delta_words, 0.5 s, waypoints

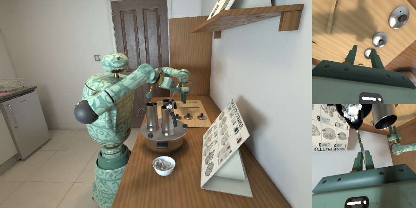R 84 225 851, 65 53 54, -64 0 77, 10. L 195 440 1283, 0 100 0, 21 0 -98, 40. Base. Camera 1388, -2 33 94, 100 6 0

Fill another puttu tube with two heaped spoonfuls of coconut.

R left 26 near 23 tipaway 12 tipright 14 close 10 L right 0 tipaway 0 B500500500
